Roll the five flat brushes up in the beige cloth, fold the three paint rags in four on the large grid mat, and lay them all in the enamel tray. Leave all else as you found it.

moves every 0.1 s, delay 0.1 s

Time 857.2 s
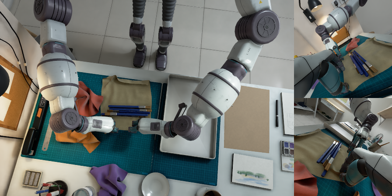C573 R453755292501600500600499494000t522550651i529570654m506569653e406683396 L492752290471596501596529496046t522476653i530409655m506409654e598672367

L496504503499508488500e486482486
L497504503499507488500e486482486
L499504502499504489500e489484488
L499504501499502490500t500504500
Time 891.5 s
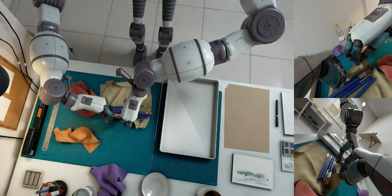C573 R455740303531591473593466491000t522551652i530569654m506567653e391698425 L475743302485599496522508597000t522450651i530433654m506433653e598664363

R502499506496501501500e493502511 L503495506496501501500
R501501507497501501500 L502497505496501501500
R501501507497501501500 L502498506497501501500
R502500506496501500500 L502496505497501501500
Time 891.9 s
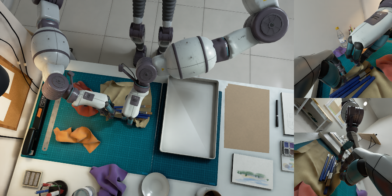C573 R456740305529590468594467490000t522551652i530569654m506567653e389699430 L476742305484598491523512597000t521450651i530433654m506433653e601665365

R502500507496501500500 L503496506496501501500t501494499
R501502508496501501500 L503497507496502501500
R501501507496501501500 L503498507497502501500m500501500
R501502507497502501500 L503497507497501501500t501494498i500507498e506499503
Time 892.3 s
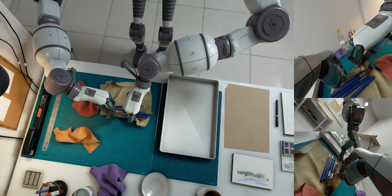C573 R456740308527588462594467491000t522551652i530570655m506567653e388701435 L477740307482597486525518595000t522450651i530433654m506433653e605666367

R501502507497502500500 L503498507497501501500m500502500
R501501507497501500500 L503497507496501501500t501494498
R501502508496501501500 L503498508496501501500
R501502507496501501500t501507498 L503497507496501501500i499508497m501502500
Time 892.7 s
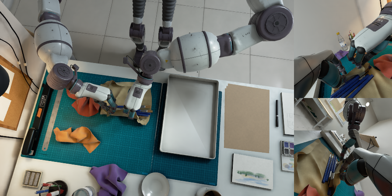C573 R457741311526587457594467490000t522552652i530570655m506567653e387702440 L478739310480596482526523594000t522449651i530432655m505434653e607667368

R501502507497501501500 L502498506497501501500t501493498
R500501504498501500500 L502499504
hold
hold
